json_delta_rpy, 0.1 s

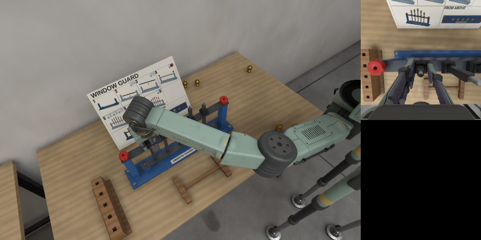R 665 515 204, 26 -5 -97, -18 -98 0, 28. Base. Camera 233 650 874, 50 -34 -80, -66 -75 -9

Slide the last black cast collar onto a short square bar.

{"arm": {"grip": 0.35}}
